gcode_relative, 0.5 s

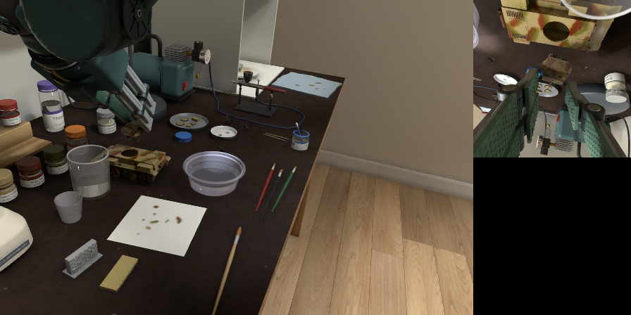R 594 -789 106, -50 -49 -72, 79 -60 -14, 37. Camera 717 -121 389, -41 -77 -48, -90 42 8

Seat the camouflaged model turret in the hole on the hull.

G91 G1 X12.1 Y26.2 Z-10.5 A-1.5 B1.6 C-0.3 S35.0
